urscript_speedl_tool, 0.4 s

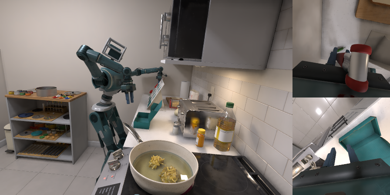R -95 290 1028, 15 98 -9, 51 0 86, 36. L 180 305 1969, -7 100 0, -6 0 -100, 25. Base. Camera 470, 1 24 97, 100 -6 0

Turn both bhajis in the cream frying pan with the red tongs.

speedl(in_tool([0.000, 0.000, 0.000, 0.00, 0.00, 0.00]), a=5) # right
rq_move(172) # right
speedl(in_tool([-0.043, 0.014, 0.000, 0.01, -0.11, 0.00]), a=5) # left
rq_move(200) # left
set_base([0.000, 0.000, 0.000])
